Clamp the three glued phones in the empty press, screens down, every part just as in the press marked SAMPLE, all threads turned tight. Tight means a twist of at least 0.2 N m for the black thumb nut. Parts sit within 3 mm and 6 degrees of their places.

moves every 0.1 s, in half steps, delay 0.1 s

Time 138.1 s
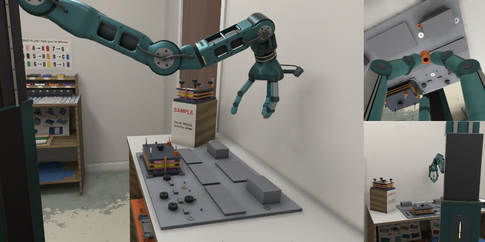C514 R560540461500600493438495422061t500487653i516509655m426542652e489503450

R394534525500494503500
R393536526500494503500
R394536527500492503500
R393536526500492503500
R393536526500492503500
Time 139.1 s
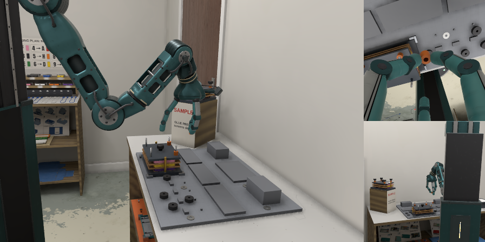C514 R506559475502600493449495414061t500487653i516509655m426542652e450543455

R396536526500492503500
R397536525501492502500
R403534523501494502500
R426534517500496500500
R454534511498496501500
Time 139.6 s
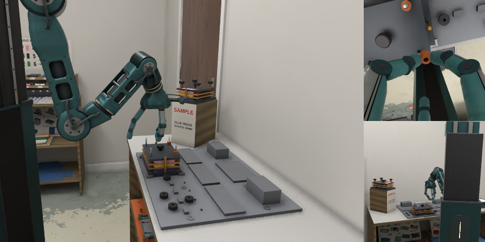C514 R479568482501600493455494411061t500487653i516509655m426542652e425551454

R479524505
R494512502501500502500
hold
hold
R503498500
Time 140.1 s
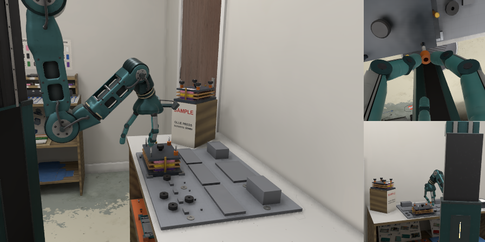C514 R475572483501600493456494411061t500487653i516509655m426542652e417552451

R503500500
R503506500
R501510502
R500510500
R500508500
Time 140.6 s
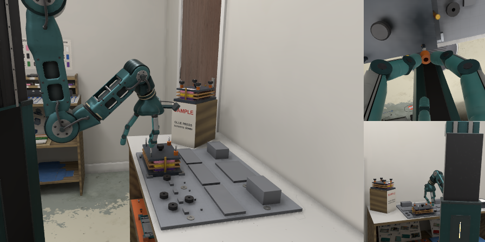C514 R475573483501600493456494411061t500487653i516509655m426542652e417552451

R500506500
hold
hold
hold
R500514500t500499499
R500528500t500498498
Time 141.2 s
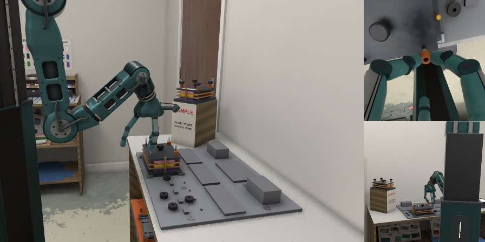C514 R475574483501600493456494411061t500487653i516509655m426542652e416552451

R499534498t500497498
R500532500
R500520500t500501500i498499500
Rt500502501
hold
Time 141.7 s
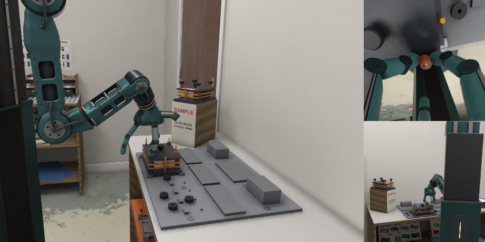C514 R475581483501600493456494411062t500484651i515509654m426542652e412552449

Rt500504501
Rt500493501i504502500m499501499
Rt500496499m507496503
Rt500496499i509505503m509495504
Rt500495499i509505503
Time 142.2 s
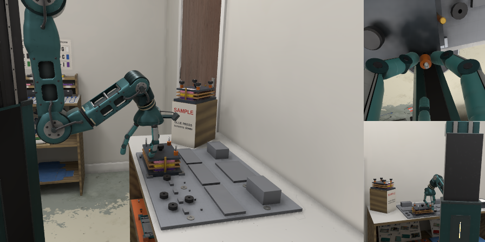C514 R475581483501600493456494411065t500481653i517510655m427542652e412552449

Ri509505502m509495503
Rt500497500i509505502m509495502
Ri509505501m509495502
Ri509505502m509495502
Ri509505501m509495501
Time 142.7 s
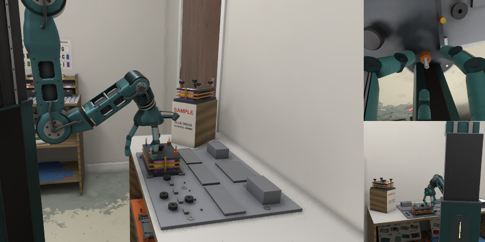C514 R475581483501600493456494411068t500477652i530518659m441534657e412552449

Ri509505500m509495501
Ri509505500m509495501
Ri509505500m509495500
Ri509505499m509495500
R502496499i514508498m514492499
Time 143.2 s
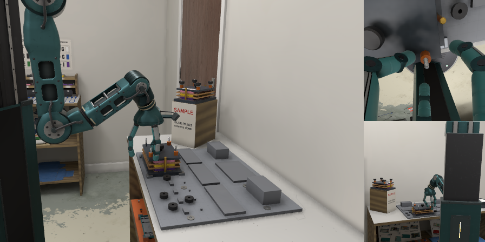C514 R475581483501600493456494411068t500477652i543525660m454526659e412552449

R504478499i514508498m513493499
R513458498i514508497m511494498
R540450493496502498500i514508496m507496498
R571452488493504497500i514508496m505497498
R593462485492504499500i514508495m504497498
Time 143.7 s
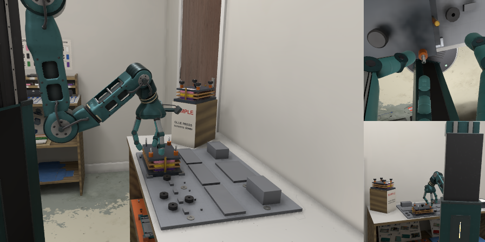C514 R479574482502600492455494411070t500477652i562536656m470517657e418552452

R601474483492506499500i514508494m504498498
R603480482490506497500i512507493m504498497
R603480482489506495500i511506493m504498497
R603480482489506495500i509505493
R603482482492504496500i510506492
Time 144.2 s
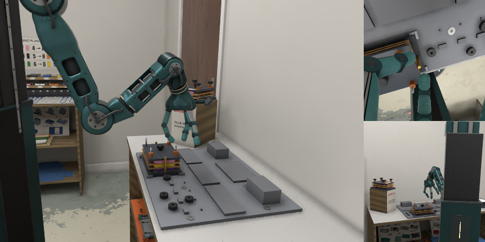C514 R505567478503599484451487414080t500477652i582547648m477513653e442546458

R603482482492504496500i509505493
R603480482491506494500
R603480482489506495500
R603480482491504494500
R603480482491504494500
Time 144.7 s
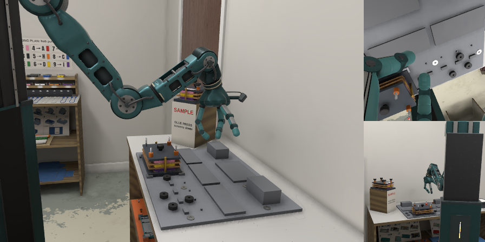C514 R532562472504597475446481418088t500477652i593554639m478513652e463534460

R603482482491506494500
R600482484492506496500
R593486485492504496500
R568498488494502495500
R541512492
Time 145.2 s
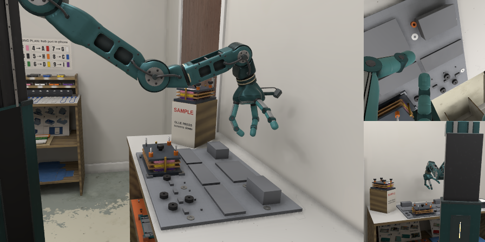C514 R559557467505594467442476422088t500477652i593554639m478513652e482513461

R518514497
R506506501500500497500
hold
hold
hold
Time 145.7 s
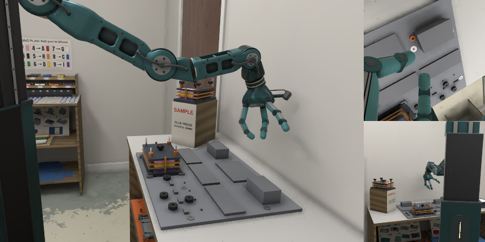C514 R564559466506594466441476423088t500477652i593554639m478513652e485508462

hold
R500504500
R500514500e500516500
R500532500e500534500
R500546500e500544500
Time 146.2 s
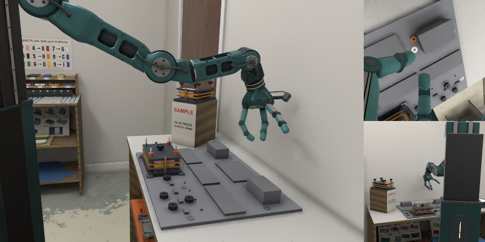C514 R564561466507594466441476423088t500477652i593554639m478513652e485509462

R500554500e500544500
R500550500e500542500
R500544500e500542500
R500538500e500542500
R500538500e500542500
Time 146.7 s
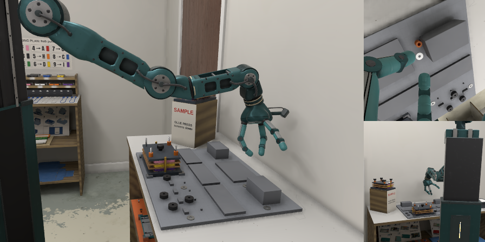C514 R564574466506594466441476423088t500477652i593554639m478513652e485520462

R500538500e500542500
R500530500e502540499
R500514500e500524500
R500502500
hold
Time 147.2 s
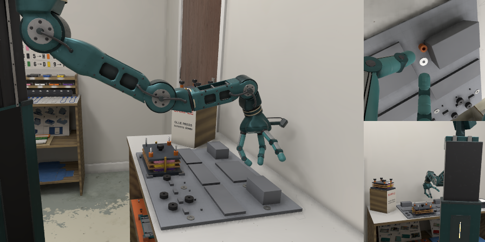C514 R564581466507594466441476423088t500477652i593554639m478513652e485530462

hold
hold
Rt500507500
Rt500509500
hold
hold
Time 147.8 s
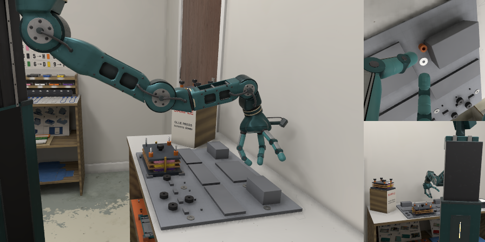C514 R564581466506594466441476423084t500482652i593554639m478513652e485530462

hold
hold
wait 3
R502520489
R505542476
R505556469501502502500
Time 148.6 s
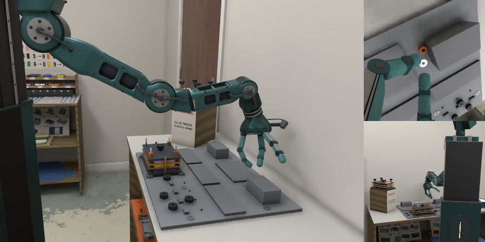C514 R564584465506594466441476423082t500486652i593554639m478513652e485530461

R506554471
R506546481
R503534493
R502516499
hold
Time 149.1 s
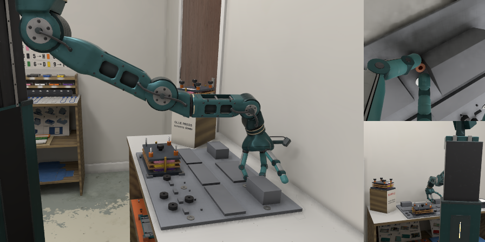C514 R565596460505594466440476423082t500486652i593554639m478513652e487528458

R500500500
hold
hold
Rm502499500
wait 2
Rm502499500
Rm502499500
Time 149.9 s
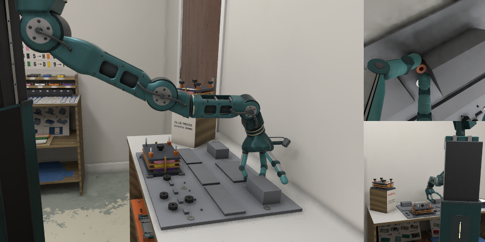C514 R566596460506594466440476423080t500486652i593554639m480511652e487528458

Rm502499500
Rm502499500
Rm502499500
Rm502499500
Rm502499500
Rm502499500
Rm502499500
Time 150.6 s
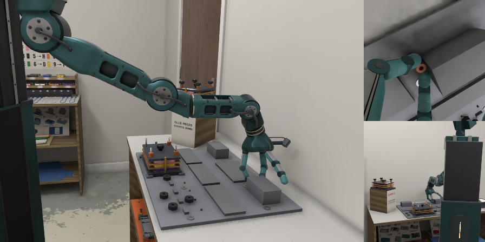C514 R566596460506594466440476423078t500486652i593554639m483510653e487528458

Rt500501501
Rt500502500m502499500
Rt500503500m502499500
hold
hold
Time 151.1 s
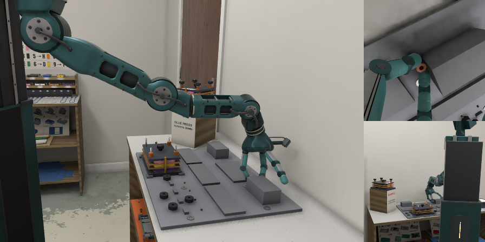C514 R566596460506594466440476423077t500486653i593554639m483510653e487528458

Rt500501499
Rt500500499
hold
hold
hold
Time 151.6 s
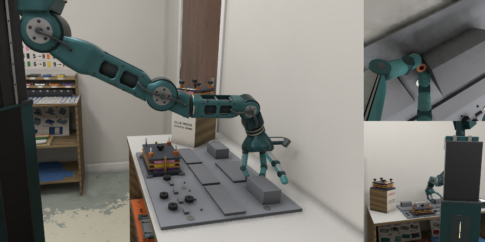C514 R566596460506594466440476423077t500486652i593554639m484509653e487528458

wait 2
R502496499
R502484499t500500501e500484500
R500468500e500468500
R500452500e498458501
R499444498t500500499e497460500
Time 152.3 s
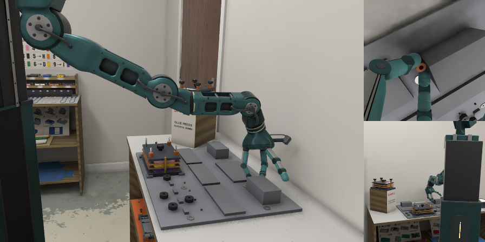C514 R566592460506594466440476423078t500485653i593554639m484509654e487525458

R499448498t500501498e497460500
R499456498t500500498e500458500
R498462501t500501498e500456500
R500458500t500502499e500456500
R500460500t500502500e501456502
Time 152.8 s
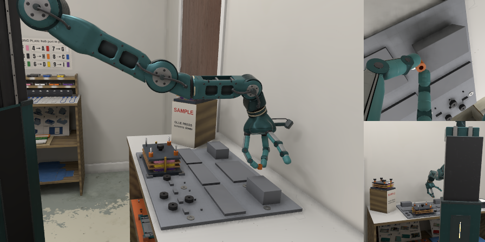C514 R566580460506594466440476423078t500485652i593554639m484509653e487514458

R500470500t500504500e503454500
Re503472500
hold
hold
hold
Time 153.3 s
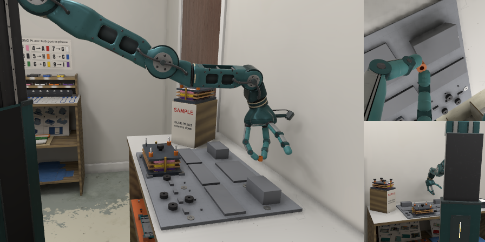C514 R565574460506594466440476423077t500487652i593554639m483510654e487506458

hold
R478496511500498500500
R453496524
R425498537500496500500
R410496546500496500500
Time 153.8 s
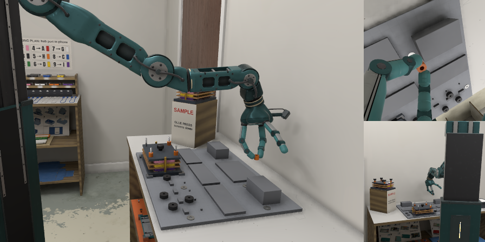C514 R561573462506594466441476423077t500488652i593554639m483510654e482514459

R399496548498496501500
R396494551498496501500
R395494553500494503500
R395496553500494503500
R397496552500496503500
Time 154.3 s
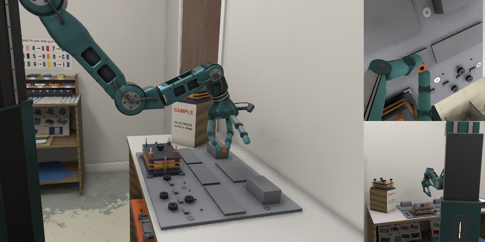C514 R536572475509594467445477420077t500488652i593554639m483510654e461535463

R395496553500496503500
R395496553500496503500
R395496553500494503500
R396494551
R397494552498496501500
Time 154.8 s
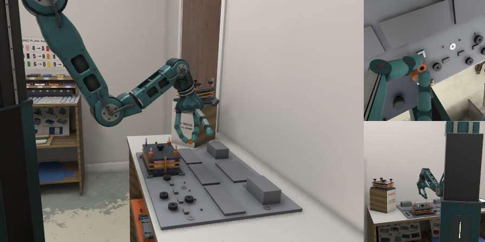C514 R509570489510594467449476418077t500488652i593554639m483510654e444544466

R397496552498494501500
R397496552501494502500
R399494551501496502500
R405496546500496503500
R428508537
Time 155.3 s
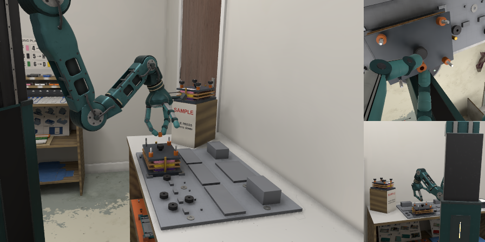C514 R482569503511594467453476415077t500488652i593554639m483510654e430548468

R455518523501498502500
R480516510
hold
hold
hold
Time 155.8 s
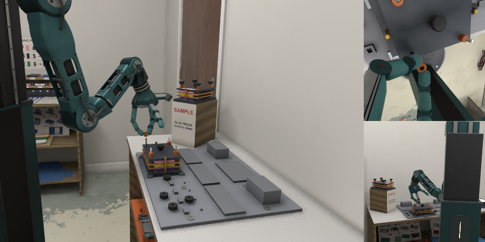C514 R471571509511594468454476414077t500488652i593554639m483510654e424549467

R504504505494502509500
R505508506492502516500
R505506504494502512500
R503502500
hold
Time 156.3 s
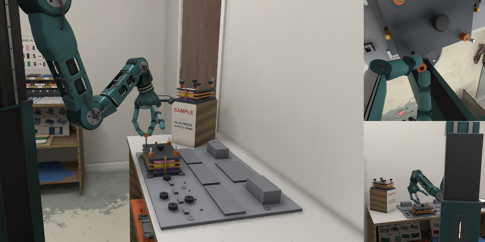C514 R472572509504593464455469416077t500488652i593554639m483510654e428548470

hold
hold
hold
R500506500
R500510500
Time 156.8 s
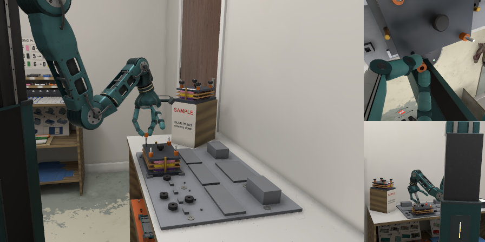C514 R472572509504593464455469416077t500488652i593554639m483510654e428548471

R500512500
R500510500
hold
hold
hold
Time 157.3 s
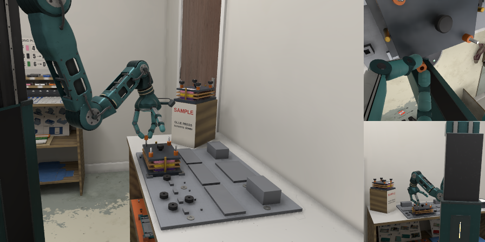C514 R472575509504593464455469416077t500488652i593554639m483510654e427548470

R500514500t500497501
R500528500t500496501
R499534498t500495501
R500532500t500498500
R500520500t500501500
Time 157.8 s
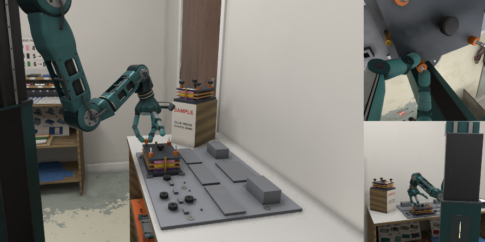C514 R472579509504593464455469416079t500484653i593554639m484509653e426549468

Rt500503500
Rt500503500
hold
R500502500
Rt500494500m496502500
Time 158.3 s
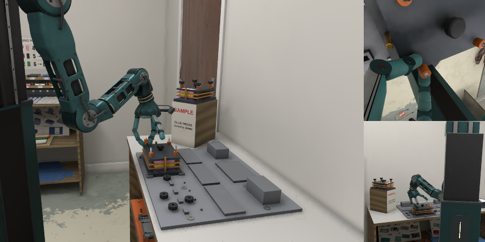C514 R472582509504593464455469416076t500488652i593554639m484509653e425549467

Rt500496499
Rt500496499
Rt500496499m496502500
Rt500494500m498501500
Rt500492501
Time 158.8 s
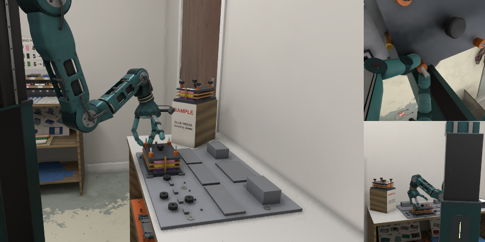C514 R472582509504593464455469416081t500484650i593554639m480512653e425549467

Rt500489504
Rt500491504
Rt500495503
Rt500498503
Rt500501502
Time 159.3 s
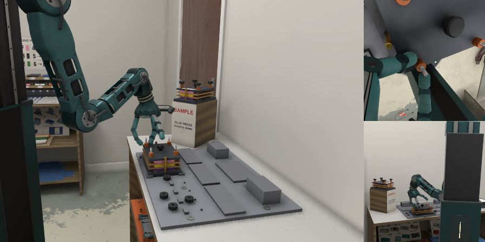C514 R472581509504593464455470416085t500479651i593554639m479512653e425549467

Rt500502502
Rt500500502
R499502496t500497502
R499490496t500493502
R499476498498500501500t500492501
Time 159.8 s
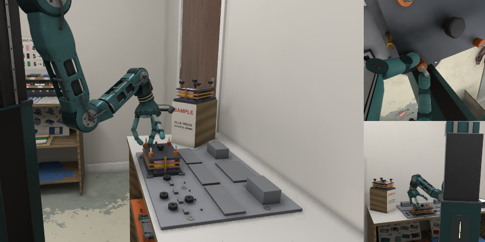C514 R472581509504593464455470416083t500482653i593554639m479512653e425549467

R500468500
R501470502t500500499
R500482500t500502499
Rm499500499
hold
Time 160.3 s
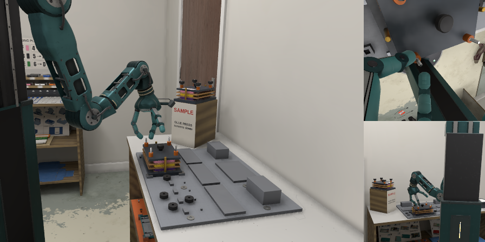C514 R472575509504593464455469416087t500477653i593554639m479512653e427548469

hold
R511492485503506500500t500504500i477487514m503498500
R523484466506514498500t500506499i472484513m508495500
R536486444510522497500t500506500i473484511m509495500
R546494427514530495500t500505500i484491503m505497500
R552500415516534495500i488493501m503498500
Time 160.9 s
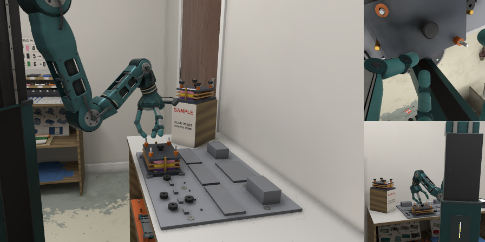C514 R476573503501595468447473419059t500483652i568540652m484509653e428549467

R552500415516534495500i490494500
R552500418514534495500i490494500
R552500418514534495500i490494500
R553500417515534494500i490494500
R553500417515534494500i490494500
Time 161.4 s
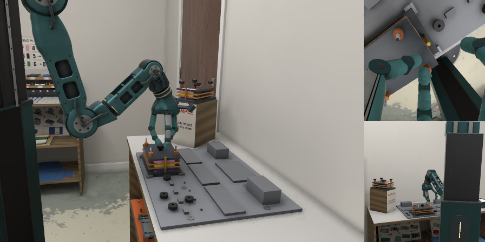C514 R489573481497598482424486437043t500486653i552530653m487507653e428550457

R552502415514532495500i490494500
R552508418514532495500i490494500
R546530427513530493500i490494500
R537550441509524496500i489494500
R520556463505514496500i489494500
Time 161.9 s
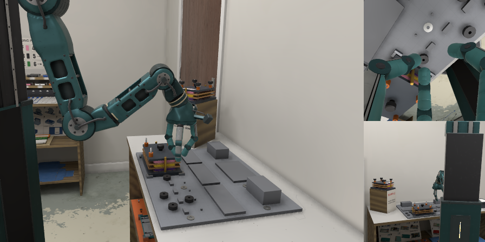C514 R503575460498600497408498461031t500486653i537521653m487507653e430550451

R508548484500506497500i489494500
R500530497499502498500i489494500
Ri489494500
Ri489494500
Rt500502499i498499499m503498499
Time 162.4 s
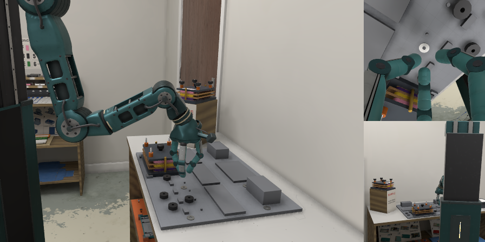C514 R506585455499600500405499467019t500486653i521512653m487507653e427551449

Rt500500499i498499500m500500499
Ri498499500m500500499
Rt500499500i495497500m499501500
hold
Rt500500501
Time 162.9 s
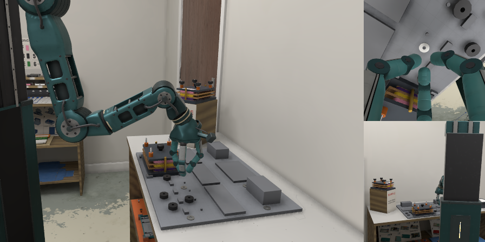C514 R506585455500600499405499467014t500486652i515509653m488507652e427551449

hold
hold
R500518500502500499500t500497500i503501500m497502500
R500538500t500496500
R500548500
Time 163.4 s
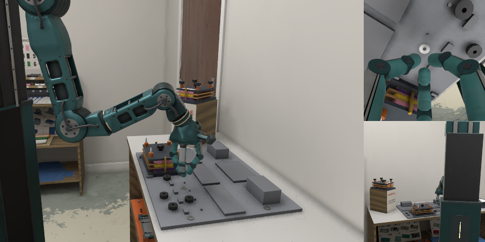C514 R506588455500600500405500467014t500485653i513508652m487508652e427551449

R500546500
R500538500
R500528500
R500514500
hold
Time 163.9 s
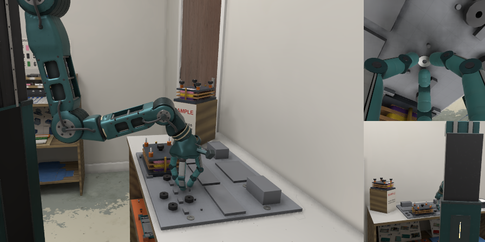C514 R506597455500600500405500467018t500483652i515509652m485509652e424551449

hold
Rt500505500i496498500m504498500
hold
Rt500505500
Rt500506499i496498500m504498500
Rt500506499i496498500m504498500
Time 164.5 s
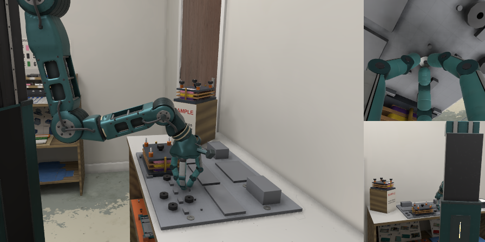C514 R506597456501600500405501467012t500485653i512507652m488507652e424551449

Rt500506499i496498500m504498500
Rt500505500i501500500m499500500
Rt500504500
Rt500500499i498499499m502499499
Rt500503498i493496497m507496497
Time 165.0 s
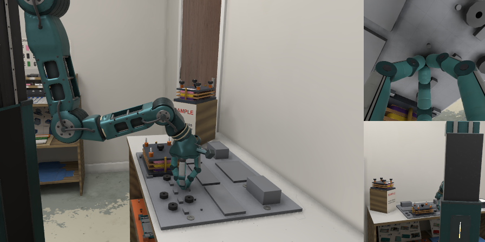C514 R506597455501600500405501467005t500493653i510506653m489506652e424551449

Rt500505497i489494495m511494495
Rt500507496i487493493m513493493
R494496505500498500500
R488478511500492500500
R478462521500482500500
